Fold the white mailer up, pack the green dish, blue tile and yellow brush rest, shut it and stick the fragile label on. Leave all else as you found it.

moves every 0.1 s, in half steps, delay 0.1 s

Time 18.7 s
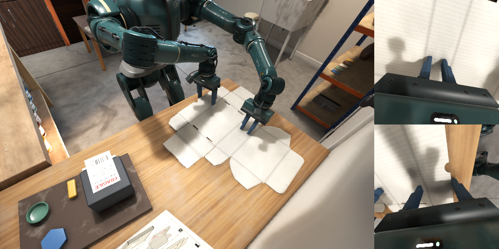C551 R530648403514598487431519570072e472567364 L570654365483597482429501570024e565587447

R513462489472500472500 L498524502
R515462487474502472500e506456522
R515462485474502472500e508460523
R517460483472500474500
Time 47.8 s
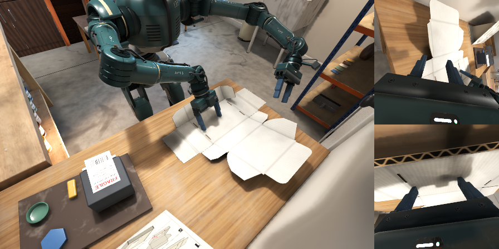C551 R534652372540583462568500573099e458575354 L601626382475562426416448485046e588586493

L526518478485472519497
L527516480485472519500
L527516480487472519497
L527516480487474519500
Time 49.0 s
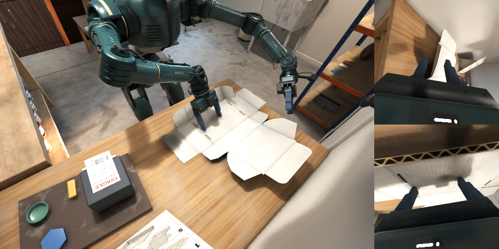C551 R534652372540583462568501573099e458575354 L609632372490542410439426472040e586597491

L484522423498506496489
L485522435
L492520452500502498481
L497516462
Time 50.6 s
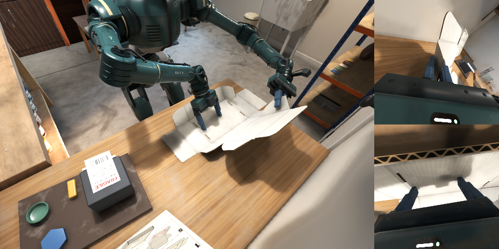C551 R534652373540584462568500573099e458575354 L591620367467518407414454522013e582609487

L468492532487532481500
L470496530488532479500
L472498530490532479500
L474500530492530479500
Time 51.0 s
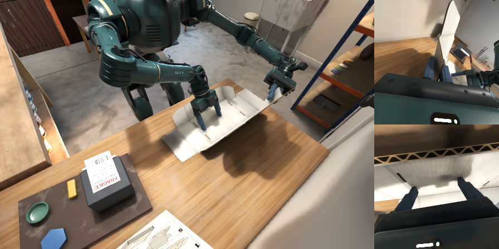C551 R534652373540584462568500573099e458575354 L585618374449517415415471545013e582611489

L476502528492530477500
L478504526492530477500
L478506526492530477500
L480506524490530475500
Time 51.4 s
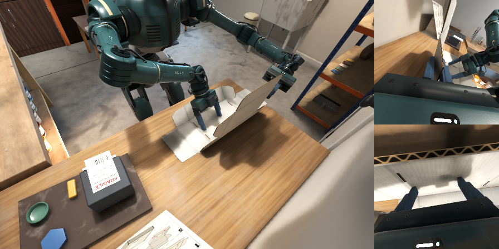C551 R534652373540584462568500573099e458575354 L581618380436522426423488563013e582609487

L482508521490530475500
L482508521492528475500
L482510521492528475500
L484510521492528475500e503478492
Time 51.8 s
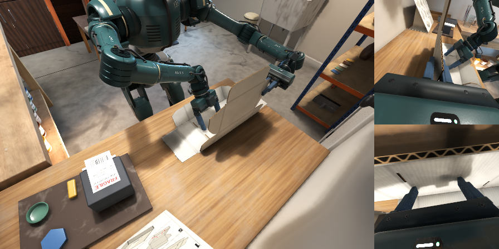C551 R534652373540584462568500573099e458575354 L577619385427530439438507578013e582607485

L485512519492526473500e504480494
L485512517492524473500
L485512517492524473500
L487512517492524473500
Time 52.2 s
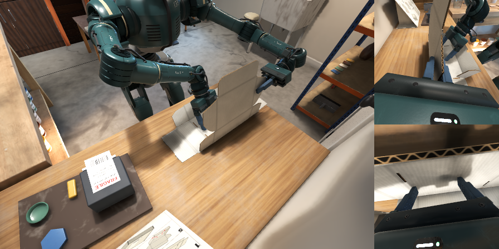C551 R534652373540584462568500573099e458575354 L573621390423542451458524587013e583604483

L487512517492524471500
L487514515492522471500
L487514515492522471500
L487514517492522471500
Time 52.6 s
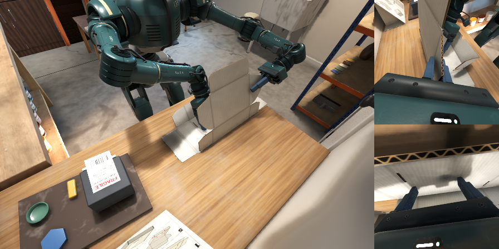C551 R534652373540584462568500573099e458575354 L570623393426556461480537591013e584601484

L487514517492520473500
L487514515492520473500
L489512511492518477500
L494508504495510486500
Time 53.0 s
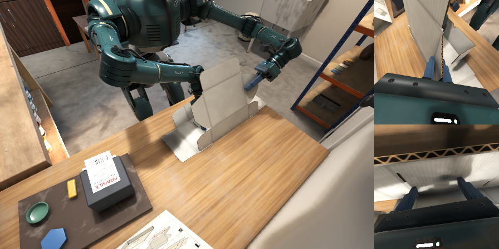C551 R534652373540584462568500573099e458575354 L567625397435569468504545589012e585600486

L498504500
hold
hold
L502498494503492512500
L505496490504482522500
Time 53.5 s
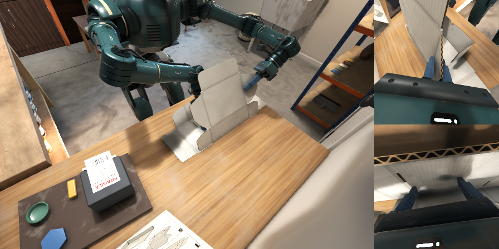C551 R534652373540584462568500573099e458575354 L567626398437571469508546588012e585599487

L509494489504478526500
L513492489504478528500
L511490487504478530500
L511490487504476530500
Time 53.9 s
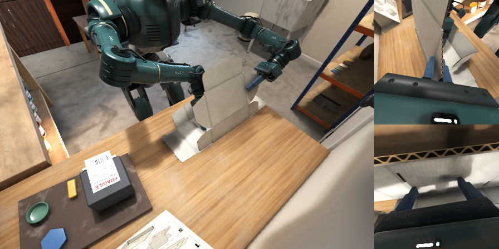C551 R534652373540584462568500573099e458575354 L568624396430559460486543589012e584602488

L511490487504476530500
L513492487506476530500
L515492485506476530500
L515492485506476528500
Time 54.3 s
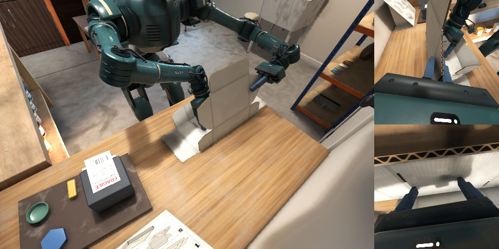C551 R534652373540584462568500573099e458575354 L570622393426544449460533586012e584605490

L515492483506478528500
L515490481504478528500
L514492479504476530500
L515492481506476530500
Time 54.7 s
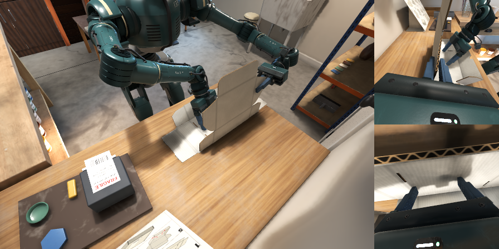C551 R534652373540584462568500573099e458575354 L573620389429531437440519578012e583609492

L514492479508476527500
L516492477508476527506
L518496475508478527500
L518498473508478527506
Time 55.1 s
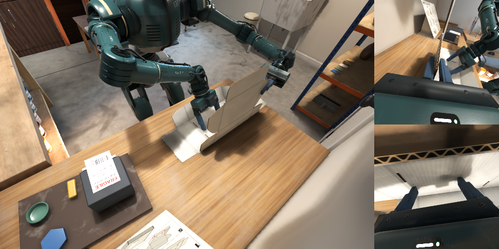C551 R534652373540584462568500573099e458575354 L577617384436520425424500565017e582611494

L520496470508478529500
L522498468508478529507
L523500466508480531500
L525502466507482534506e497502484
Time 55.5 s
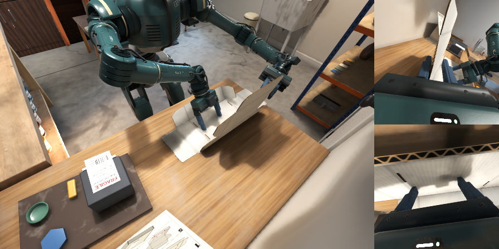C551 R534652373540584462568500573099e458575354 L581616378446512416416479551031e581613493

L527502466505484534500e494504480
L531504466505484534505
L539512465505484534500
L548520470506486532500
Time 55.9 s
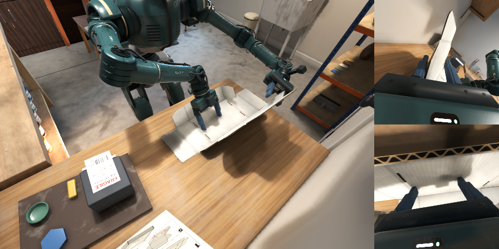C551 R534652373540584462568500573099e458575354 L587617371456503410419455539042e580614488

L554526492508488527500
L556526518508490519500
L550524548506496506500
L537520567506500494493
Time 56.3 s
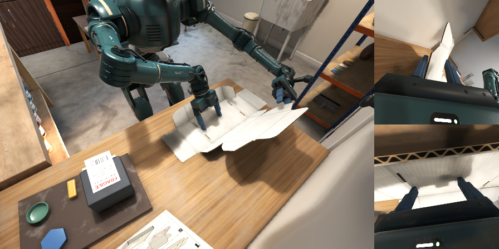C551 R534652373540584462568500573099e458575354 L597622369464499407427438529042e578616484

L520528555508504479500
L508538531512506469490
L503542514514508467500
L503544510513508465493
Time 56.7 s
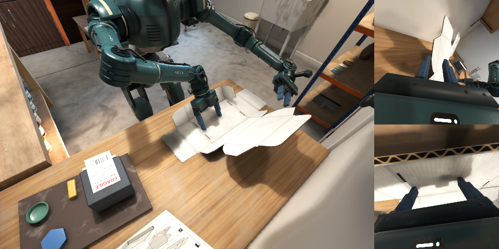C551 R534652373540584462568500573099e458575354 L603628381463510408420447526027e581614493

L503542510511508465500
L503544510511508465493
L503544510513506465500
L503542510514506467495
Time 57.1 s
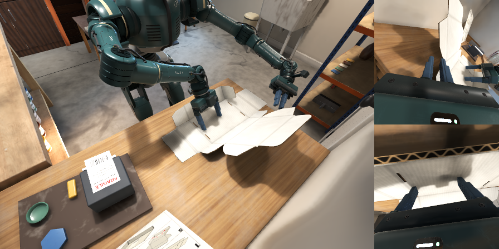C551 R534652373540584462568500573099e458575354 L603637383462529412410467528013e582612493

L503542510514508467500
L505542510513508465494
L505538510512506467500
L503534510510506473500
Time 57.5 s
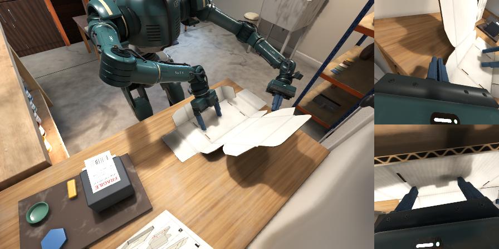C551 R534652373540584462568500573099e458575354 L603646386468547418406489531000e583609495

L502522506507504483500
hold
hold
hold
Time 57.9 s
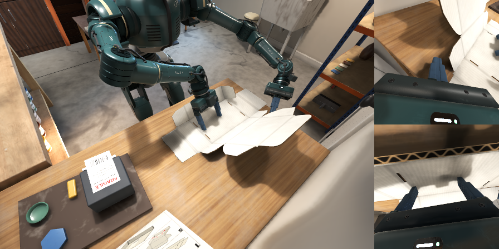C551 R534652373540584462568500573099e458575354 L604650387472555421406501534000e584608496

R496522504505498510500 L493508485
R496522504507498512500 L486514471
R496522504509496513500 L481518461500502502500
R496522504509496513500 L481514465
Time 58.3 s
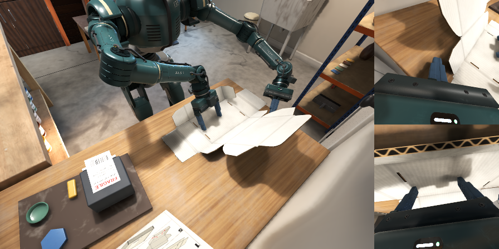C551 R534652373538585464568500573099e458575354 L602651384472555421406500534000e583609493

R496524504509498511500 L477498492500502500500
R496524504509498511500 L473482520
R494524504509498511500 L466470533
R494524504511498511500 L454466530
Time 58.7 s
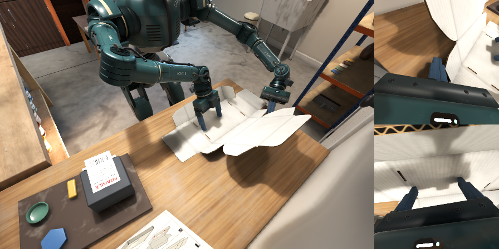C551 R535652373533589469568500573099e458574354 L597651382471555421406500535000e583609493

R494524504511498511500 L443470518
R494524504511498509500 L434480507
R494524504511498509500 L431494495e505484510
R494524504511498509500 L435504485
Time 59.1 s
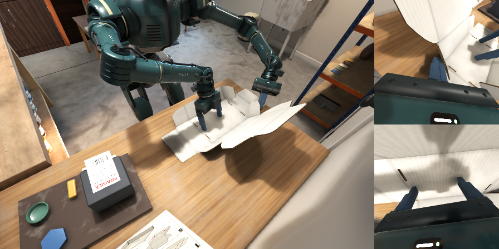C551 R535652373529592474568500574099e458574354 L585644387471555421406501535000e585605503

R494524502513498509500 L442516470
R494524502513498509500 L451524460
R494524502513500507500 L471524456
R494524502513500507500 L489522465
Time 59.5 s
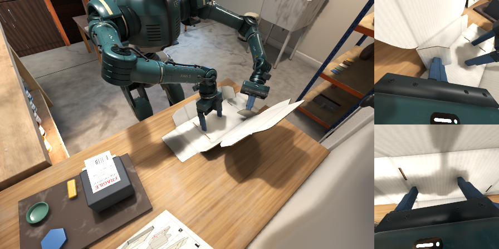C551 R535652373523595480567499574099e459575355 L572646381471554421406501535000e585604498

R494524502513500507500 L499508490
R494524502515500507500 L505490516
R494524502514500505500 L523480534
R494524502514500505500 L535478541
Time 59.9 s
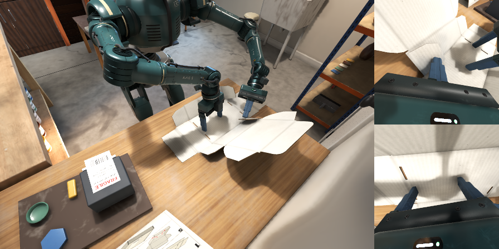C551 R535652373518597485567499574099e460575355 L571647379471554421406500535000e585605496

L535484533
L530488524502500500510
R494524502 L538490521506502498508
L544486525510506493517
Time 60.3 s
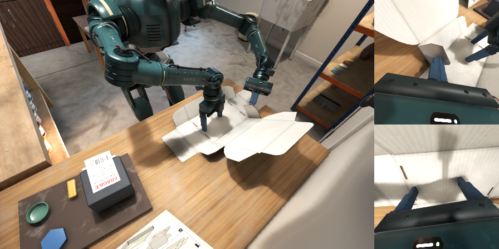C551 R535652373515598488567499574099e460576355 L578643387471555422406500535000e585603504

L530478526517512487500
L514470525523516484519
L506468524527516482500
L504468522527514482515
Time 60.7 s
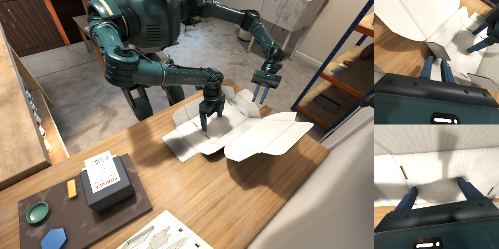C551 R535652373515598488567499574099e460576355 L584638393470566431410504543026e587597504

L501472518527514482500
L499476514527516480517
L493480509527516480500e502460468
L488486503525516482520e499464462
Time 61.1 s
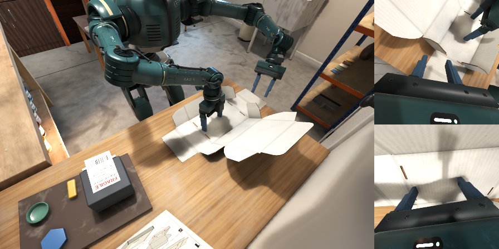C551 R535652373515598488567499574099e460576355 L585631397474582449416507554050e588589499

L484492497525516482500e497470454
L479496494527514482520
L477498490527514482500
L477498486527516482519
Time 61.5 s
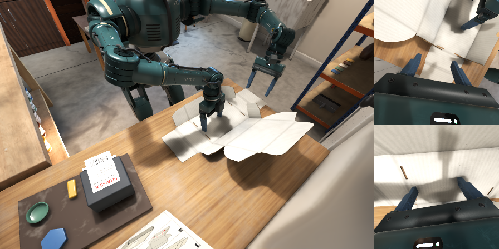C551 R535652373515598488567499574099e460576355 L581628398482593469424507564078e587582489

L475500486527516482500
L475500486525514480518
L477500488523514482500
L479500488521512484500
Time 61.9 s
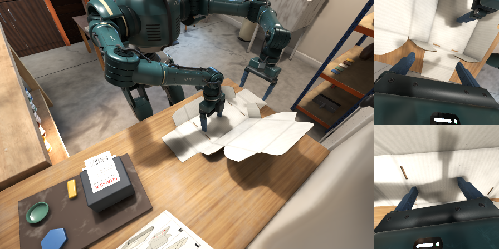C551 R535652373515598488567499574099e460576355 L575628395493599490432503574106e583576475

L489500491513508491500
hold
L500502500
hold
